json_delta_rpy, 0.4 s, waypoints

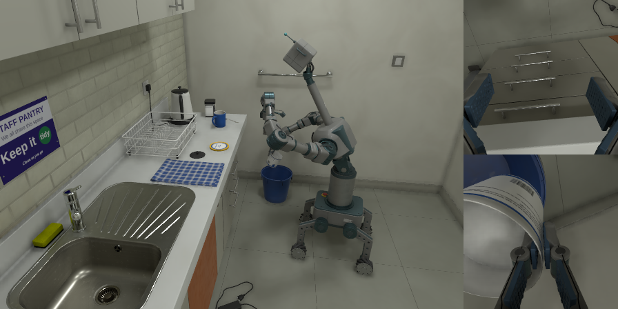R 617 -496 429, 34 -2 -94, 94 -3 34, 5. L 490 166 932, 0 0 -100, 0 100 0, 96. Base. Camera 41 2049 1753, 31 -84 -45, -94 -34 -1

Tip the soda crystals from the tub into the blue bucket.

{"right": {"position": {"x": 1.4, "y": 0.9, "z": 4.9}, "rotation": {"roll": 0.6, "pitch": -1.3, "yaw": 0.1}, "grip": 0.00}, "left": {"position": {"x": 0.0, "y": 0.1, "z": -0.1}, "rotation": {"roll": -0.1, "pitch": 0.0, "yaw": 0.0}}, "base": {"forward": 0.1, "left": -0.1, "turn_left": 0.0}}
